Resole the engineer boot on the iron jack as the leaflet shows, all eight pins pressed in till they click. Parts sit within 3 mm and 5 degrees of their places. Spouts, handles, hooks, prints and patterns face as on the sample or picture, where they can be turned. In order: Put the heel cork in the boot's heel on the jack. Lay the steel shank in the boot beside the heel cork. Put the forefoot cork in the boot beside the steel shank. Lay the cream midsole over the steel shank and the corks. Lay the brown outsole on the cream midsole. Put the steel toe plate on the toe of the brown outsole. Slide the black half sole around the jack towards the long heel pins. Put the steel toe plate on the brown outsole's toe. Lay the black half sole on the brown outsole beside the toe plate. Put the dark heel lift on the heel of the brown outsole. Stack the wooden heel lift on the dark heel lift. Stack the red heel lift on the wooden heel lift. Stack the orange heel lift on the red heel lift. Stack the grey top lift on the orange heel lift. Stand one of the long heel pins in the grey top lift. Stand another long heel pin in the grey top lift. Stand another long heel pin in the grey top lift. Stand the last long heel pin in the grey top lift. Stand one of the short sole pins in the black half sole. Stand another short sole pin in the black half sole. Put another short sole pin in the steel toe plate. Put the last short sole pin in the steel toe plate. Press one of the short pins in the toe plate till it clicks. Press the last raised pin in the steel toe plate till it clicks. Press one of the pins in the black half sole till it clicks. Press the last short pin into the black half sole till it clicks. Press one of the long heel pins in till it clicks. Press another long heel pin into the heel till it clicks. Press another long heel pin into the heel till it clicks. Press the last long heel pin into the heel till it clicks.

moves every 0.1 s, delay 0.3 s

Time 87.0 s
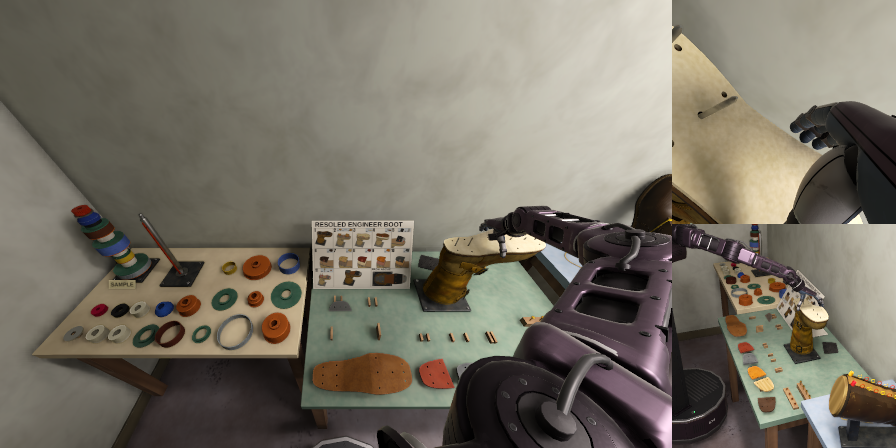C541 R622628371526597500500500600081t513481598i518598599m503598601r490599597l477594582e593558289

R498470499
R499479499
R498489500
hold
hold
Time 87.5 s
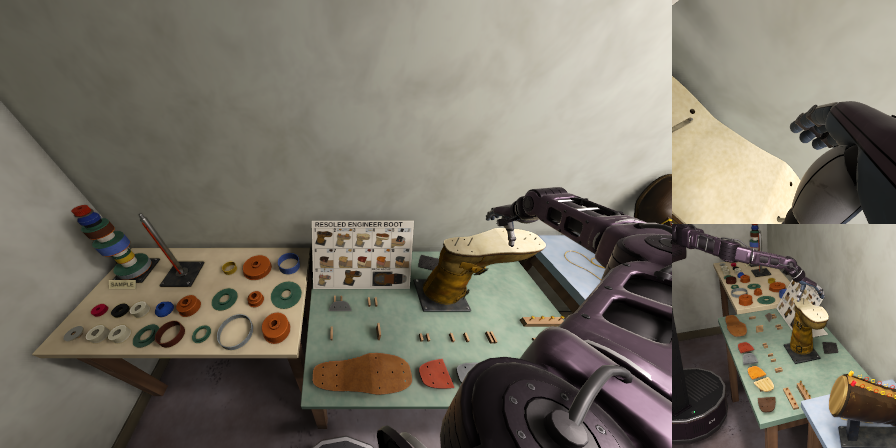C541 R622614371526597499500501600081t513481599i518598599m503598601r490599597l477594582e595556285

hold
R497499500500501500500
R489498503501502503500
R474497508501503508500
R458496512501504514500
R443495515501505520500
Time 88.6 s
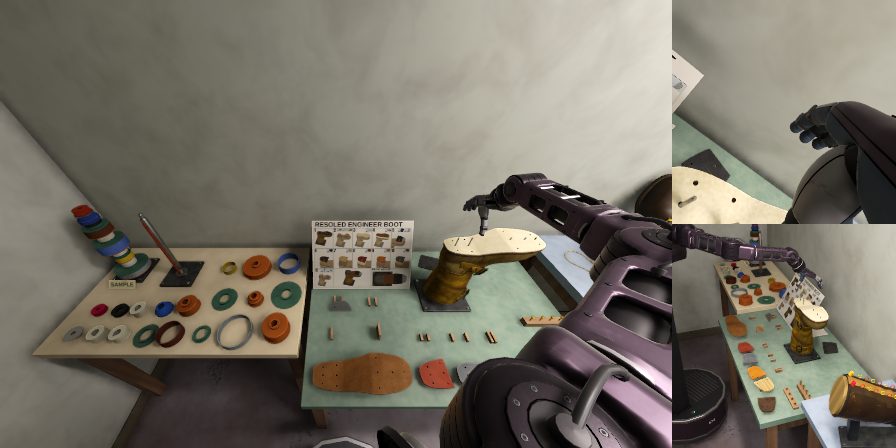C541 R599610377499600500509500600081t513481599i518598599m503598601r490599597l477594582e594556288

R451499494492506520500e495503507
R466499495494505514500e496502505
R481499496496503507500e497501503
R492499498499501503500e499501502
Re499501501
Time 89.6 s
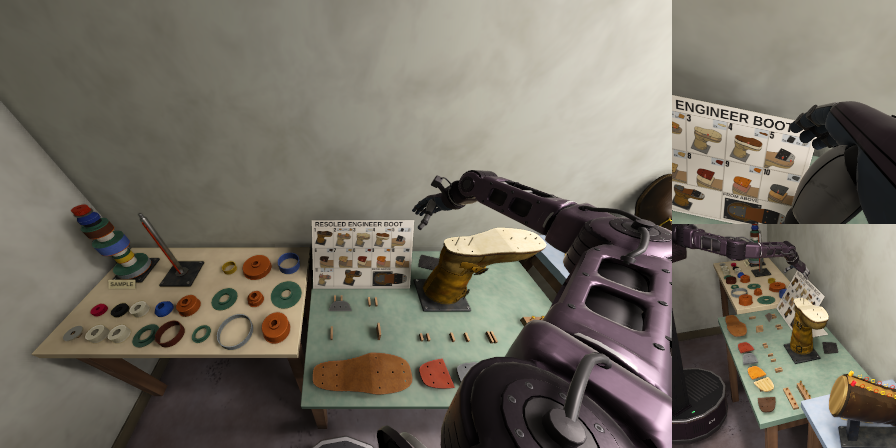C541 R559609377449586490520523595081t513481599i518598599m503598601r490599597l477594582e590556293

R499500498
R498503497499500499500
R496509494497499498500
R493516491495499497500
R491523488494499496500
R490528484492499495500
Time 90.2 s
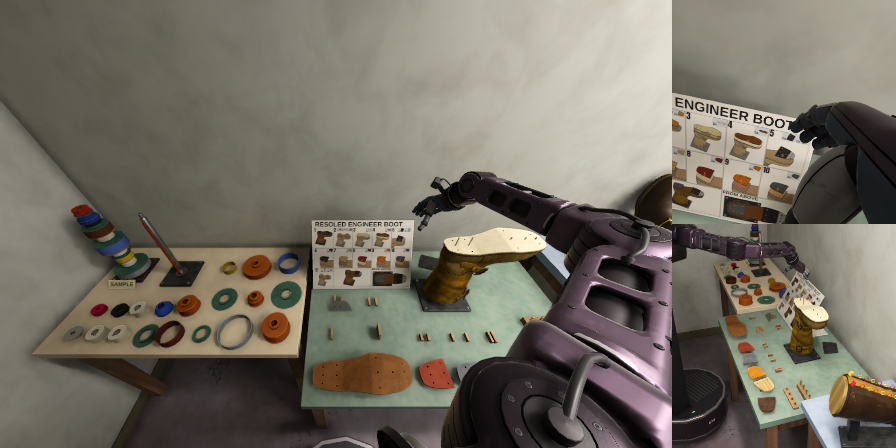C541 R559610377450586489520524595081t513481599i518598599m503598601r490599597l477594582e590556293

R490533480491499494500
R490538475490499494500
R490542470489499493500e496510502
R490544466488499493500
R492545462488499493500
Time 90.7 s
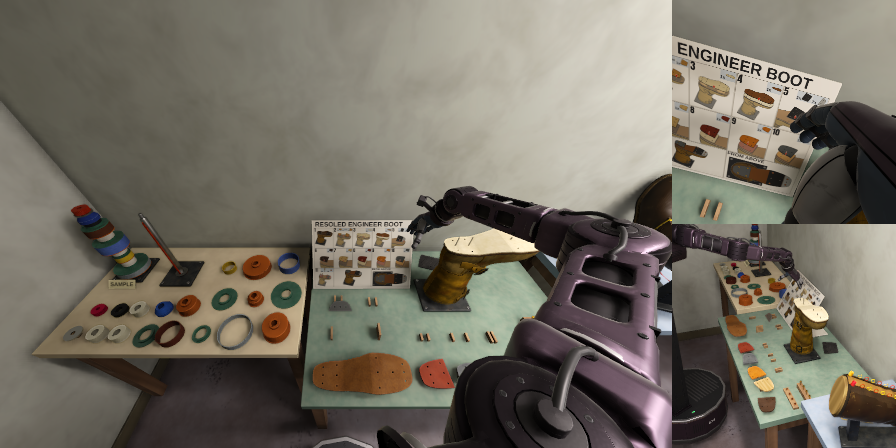C541 R555624368458587477521535592081t513481599i518598599m503598601r490599597l477594582e589558295

R493544459488500493500e497511500
R495544454488500493500e499516497
R497542452489500493500e502523492
R499538452490501494500e503522490
R501535451490501494500e504517489
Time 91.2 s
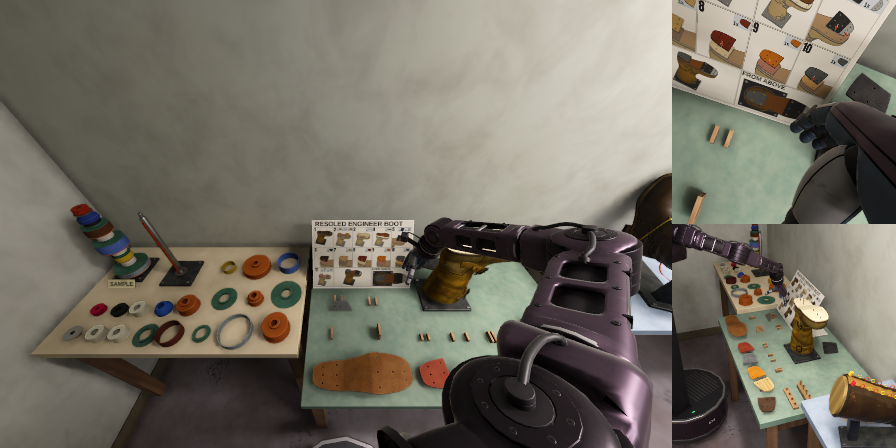C541 R551647349468585458525550583081t513481599i518598599m503598601r490599597l477594582e587563296

R502529454491501495500e503512492
R503525457492502496500e503511492
R503520463494502496500e503509492
R503516468495501497500e503508492
R503512473496501497500e503506493
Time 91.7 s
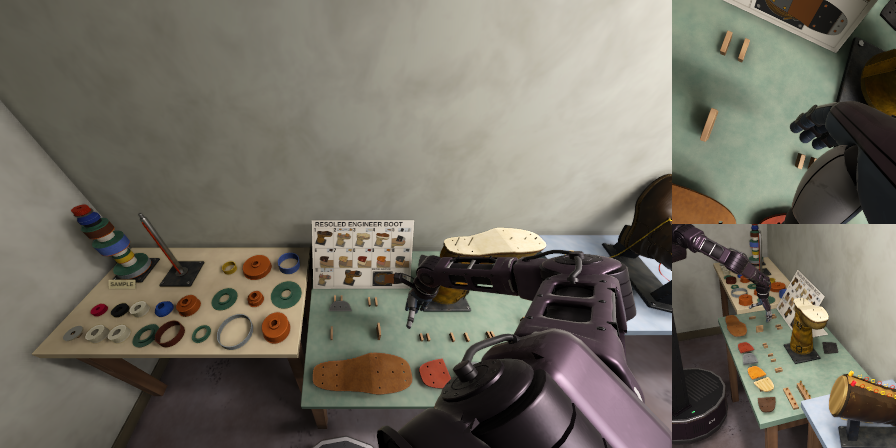C541 R551665325476579444532561573081t513481599i518598599m503598601r490599597l477594582e589572292

R502508480497501498500e502504495
R501504488498501499500e501503497
R500502495
hold
hold
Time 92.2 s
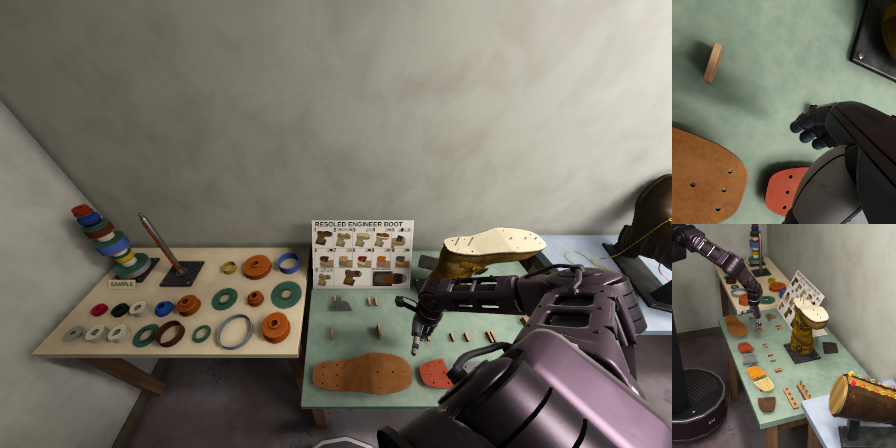C541 R553672311478576439536565567081t513481599i518598599m503598601r490599597l477594582e590576288

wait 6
R496502498500498500500
R489506495501494501500
R480512492502489503500
R471517489504484504500e493529491
R461520486506480505500e491538485
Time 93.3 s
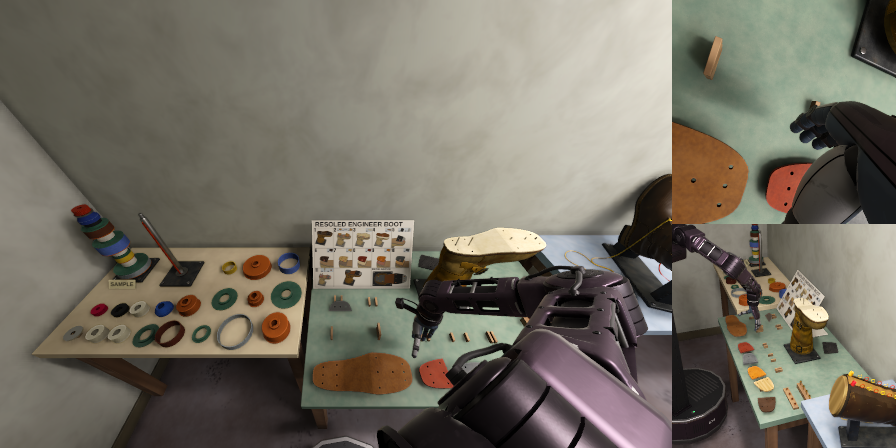C541 R553673310478576438536565567081t513481599i518598599m503598601r490599597l477594582e590577288

R454521484509479505500e488543480
R449520484512478506500e484546476
R445517486515479506500e480548469
R446511489517482505500e477547462
R449505492520486503500e473546455
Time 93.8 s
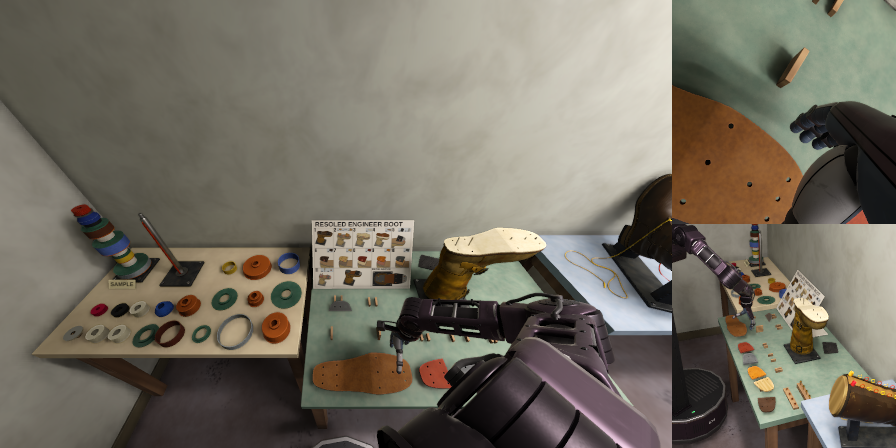C541 R537682304491580440510560579081t513481599i518598599m503598601r490599597l477594582e586592283

R456500495521490501500e471541450
R466494499521495498500e469535447
R478490501521500495500e467528446
R491488501519504491500e467521447
R501487500516507489500e467515449
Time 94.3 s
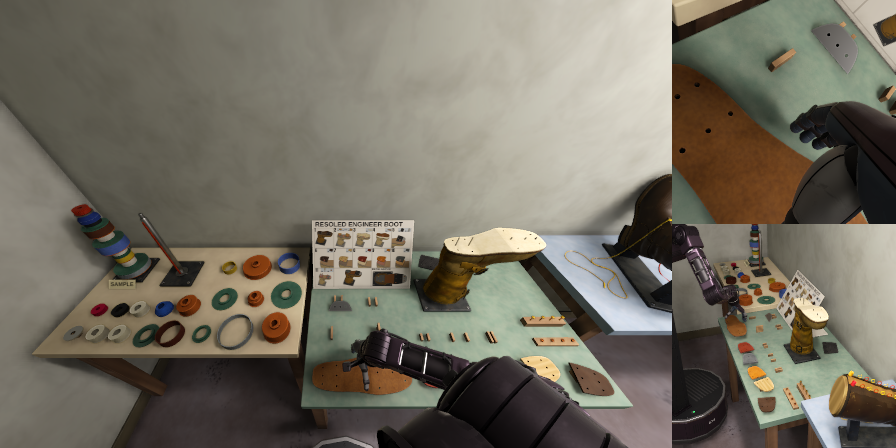C541 R512687301500594466481533592081t513481599i518598599m503598601r490599597l477594582e573616263

R509487498512509488500e469510455
R513489496509509488500e473505462
R515490495506508488500e476502469
R513492496504506491500e482501477
R509495496502504494500e488500485
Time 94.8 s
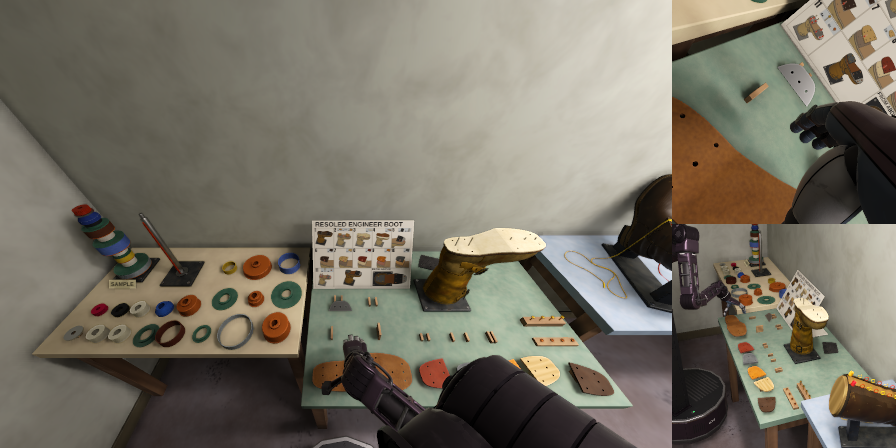C541 R509681302513599495490507599081t513481599i518598599m503598601r490599597l477594582e556626237

R504498498501502497500
hold
hold
R498500500
hold
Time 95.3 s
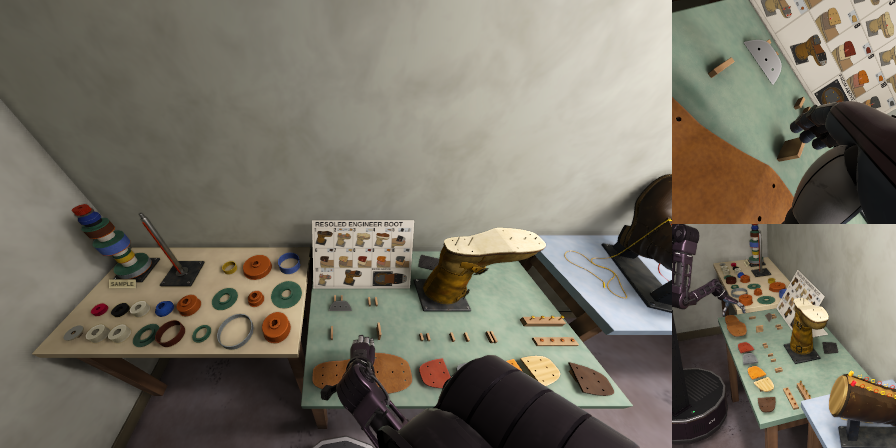C541 R515677300526596499501501600081t513481599i518598599m503598601r490599597l477594582e548627227

hold
R499502500t500499500i500502500m500502499r500501499
R499511500t498495497i500505497m500505496r500505496l499506494
R499521500t498495497m500505496
R499525500
R499522500t501498499l500503497e502502508
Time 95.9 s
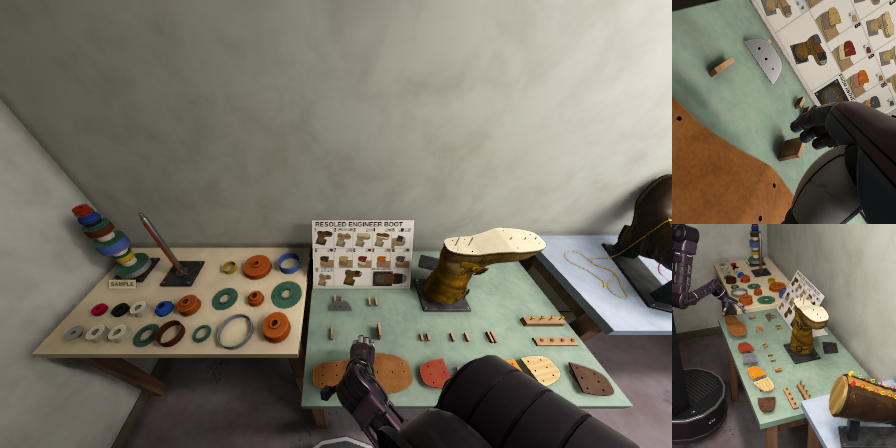C541 R515678300527596499501501600081t513481598i518599599m503599600r490599597l477594581e548627227

R499513500t502499499l500503497e504501508
Re503500504
hold
hold
R499507499500500499500e503501506
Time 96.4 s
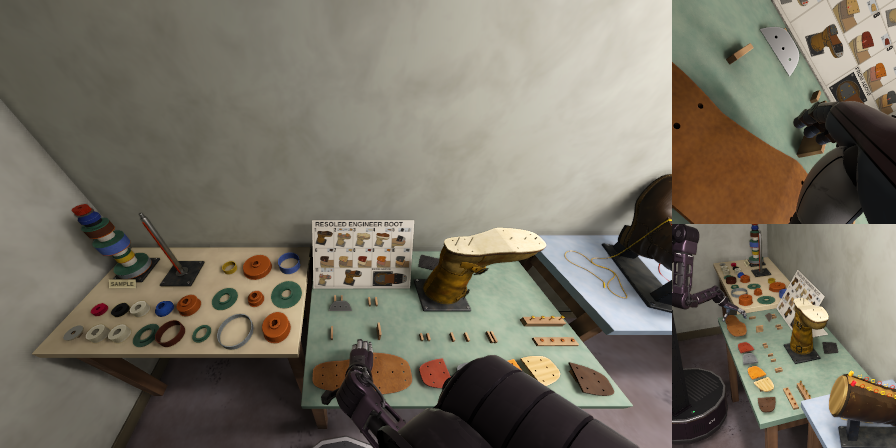C541 R515688300527596499501501600081t512476595i518603596m503603597r490604593l476598578e548627229

R499514499e506501512
R499517500501500499500e507501516
R498516500e505501515
R499513500e502501511
R499509500e499501505
R499505500e499501502
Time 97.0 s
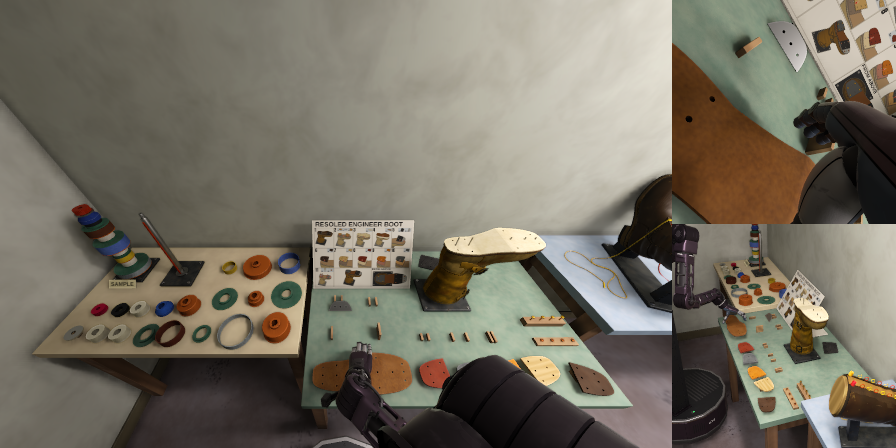C541 R515692300528596499501500600081t513476595i518603596m503603597r490604593l476599577e550628233

hold
hold
hold
Rt500507505i500488508m500489508r500489508l500489509
Rt500512508
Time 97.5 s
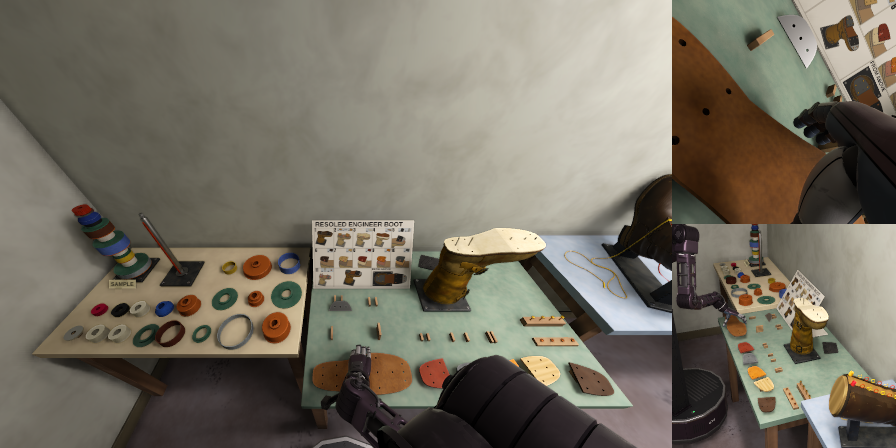C541 R515697300528596500501500600081t513476595i518603596m503603597r490604593l476599577e550628236

Ri500485508m500488507r500488507l500489508
Ri500493503m500487503r500487503l500493504
Rt500509503m500499500r500497501l500497502
Rt500517505i500495502m500501499r500501500
Rt499524506i500493502m500502499r500498501
Ri500491503m500498500r500498500
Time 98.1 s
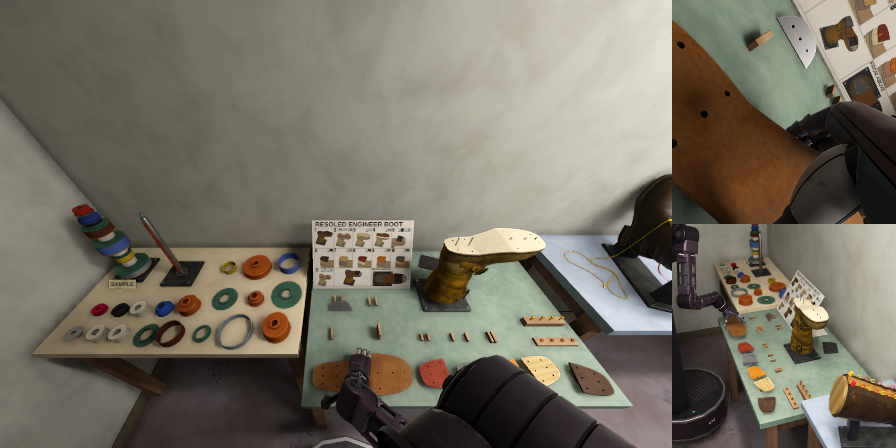C541 R515697300528596500501500600081t513482600i518592603m503590605r489592601l476586586e551628236

Rt500519505i500489504m500495501r501496501
Rt500517504
Rr501496501
hold
hold
R500500500
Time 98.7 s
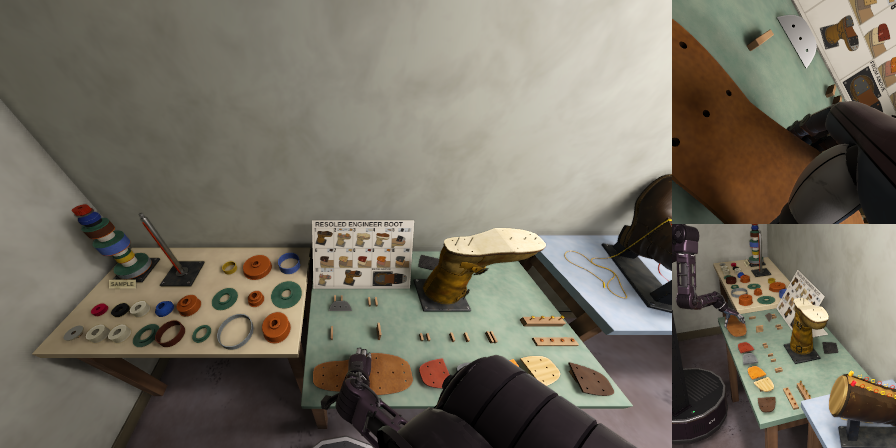C541 R515697300528596500501500600081t513485602i518593603m503591604r490594600l476586587e551628236

R500498500
R499496500
R499492500
R499484500
R500475501
R505473504
R513474508i499491503r500498501e507496493
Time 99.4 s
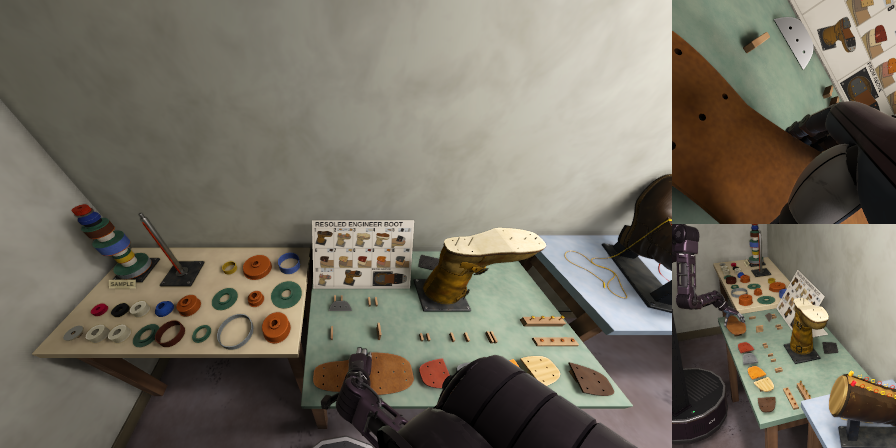C541 R515694299528596500501500600081t513485602i518592603m503590604r490594600l476586587e551628235

R524472513e509495490
R534470517501500499500e515492492
R540468519
R541468518502500500500
R541468517t499517505r500497501
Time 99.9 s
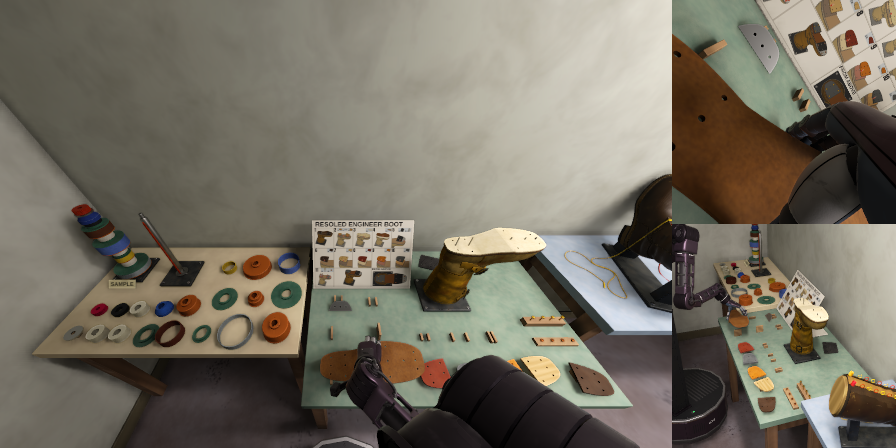C541 R522680304527596500501500600081t513486602i518592603m503591604r490594600l476586587e555626232

R541466517502500500500
R539465517
R539464516502499499500e536473511
R539464516e536470510
R538464516501500500500e532469509
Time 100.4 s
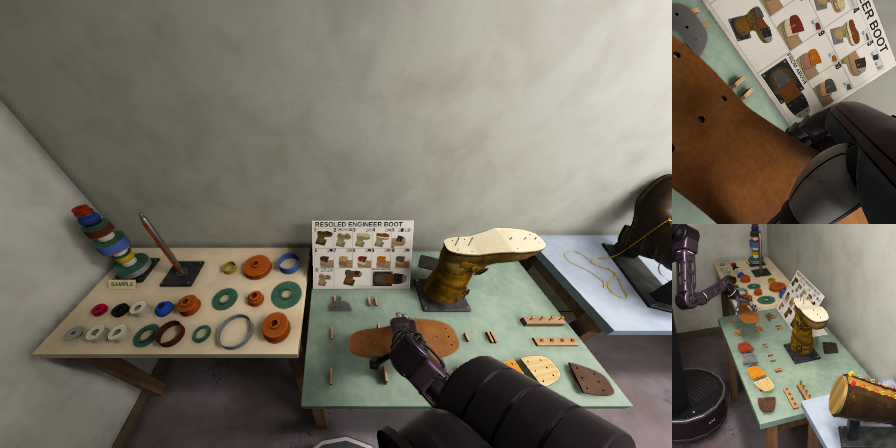C541 R544663313527596503500497600081t513485601i518592603m503590605r489594600l476586587e571618234

R538463517501500500500e528469508
R538463518e525469508
R537463518e522470508
R537463519e519471509
R537464521
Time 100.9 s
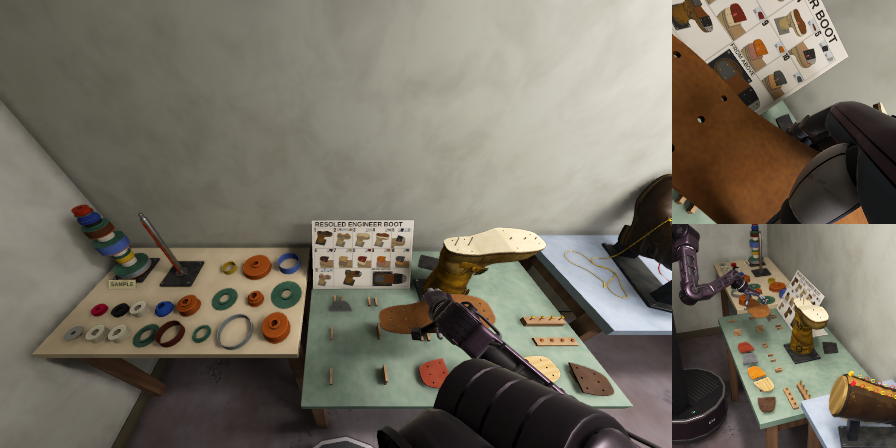C541 R564644321527596505499495600081t513485601i518592603m503590605r489593600l476586587e588602238

R536466522e508486510
R537466524499501499500t499517505i499492503e505491515
R537468526e506487520
R537470529499501499500e508482525
R536473531499501499500e507480528
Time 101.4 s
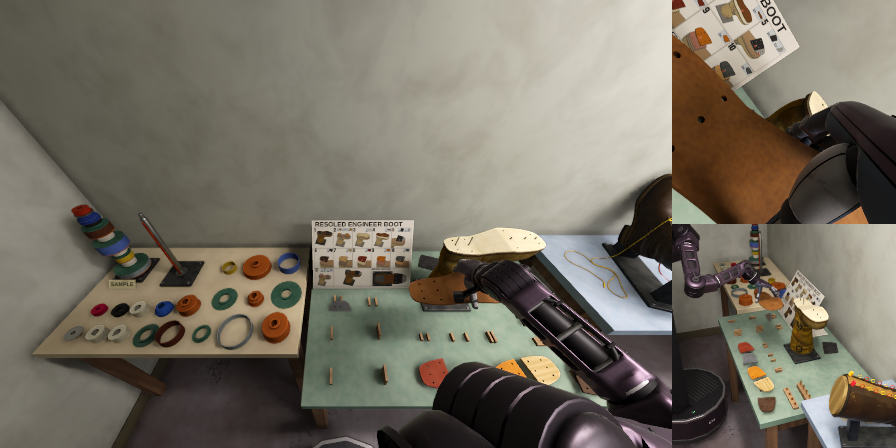C541 R584626331527596504499496600081t513485601i518592603m503590605r489593600l476586587e597589243

R536476534499501499500e502487533
R536479537499501499500e498491537
R534485539499500499500
R533490542499500499500
R530497542
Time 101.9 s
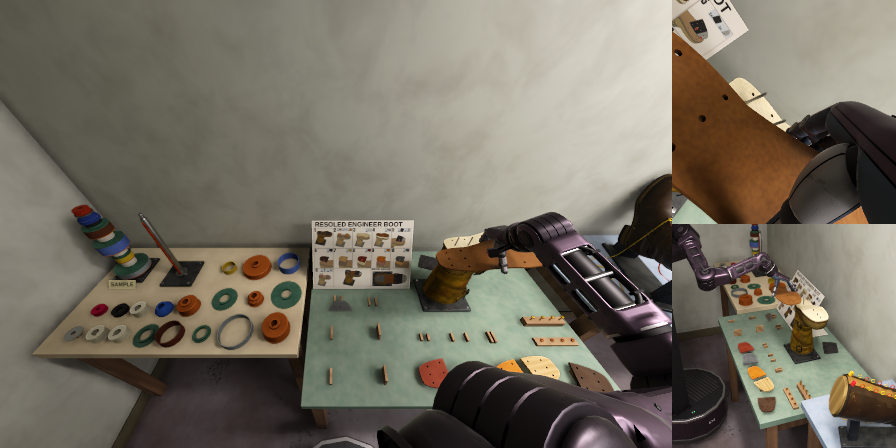C541 R604612347527596501501498600081t513485601i518592603m503590605r489593600l476586587e600582256

R526502539
R518506528
R510508516
R504506506
R501502500500500499500
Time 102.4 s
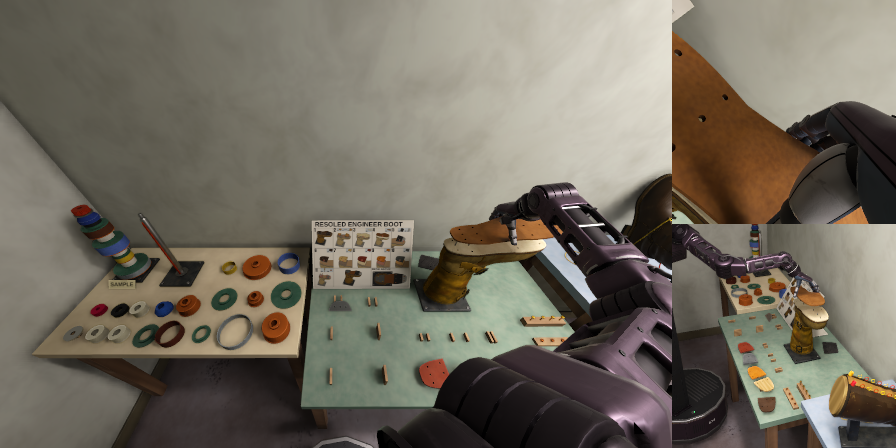C541 R620610368527596500501500600081t513485601i518592603m503590605r489594600l476586587e597571277

R499500498
Rt498516504i500493502m501495501r501497501
hold
hold
hold
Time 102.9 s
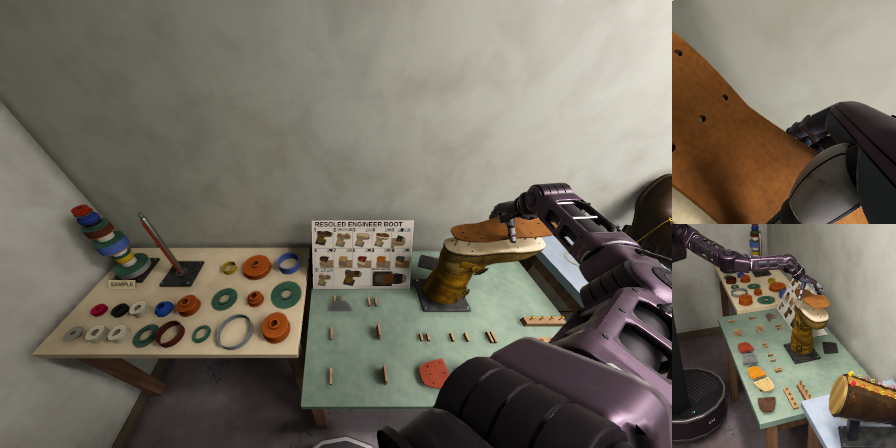C541 R622612371528596500501500600081t513485601i518592603m503590605r489593600l476586587e595567283

R498498498t500517505i499495502m500497501
hold
R498499498
hold
hold
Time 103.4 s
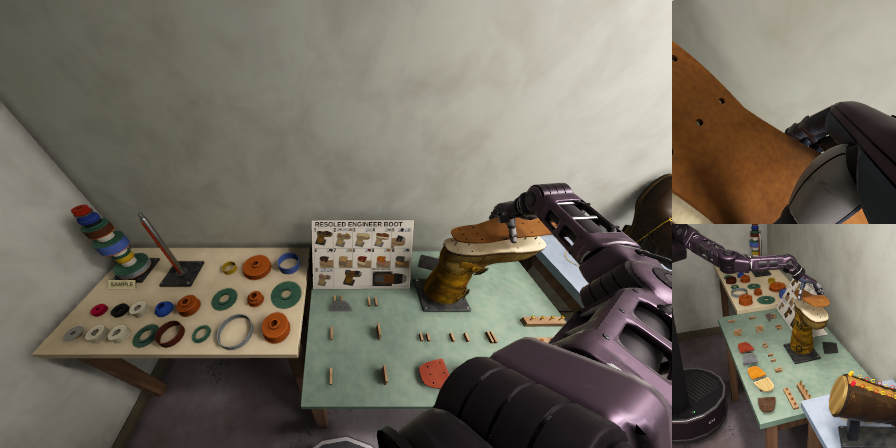C541 R622612370528596500501500600081t512484601i518591603m504590605r490593601l476586587e596567282

hold
R497508499500501502500t501515504i499493502m500495500r500497501
R496518500500501504500
R496524500e498495509
R498524500500500501500
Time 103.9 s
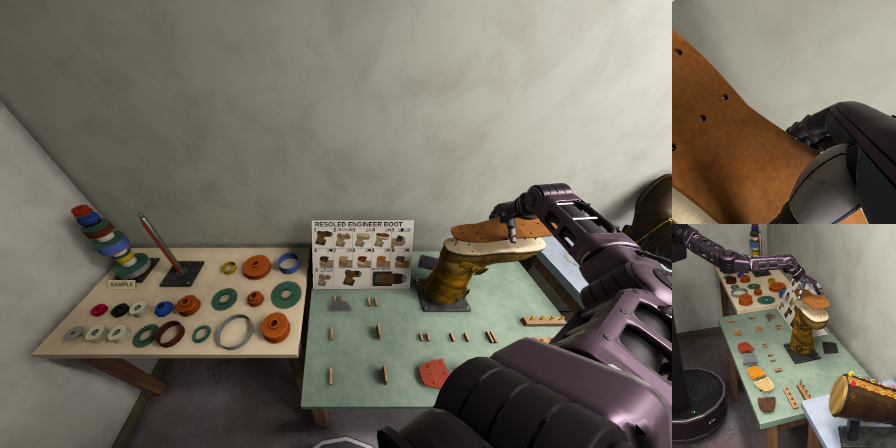C541 R622613370528596500501500600081t512485602i518592603m504590605r490593600l476586587e596567282

R498520498
R498516497
R500515497t502516505i502493503m500496501
Rt503520505i502489504m501498500r501497501
hold
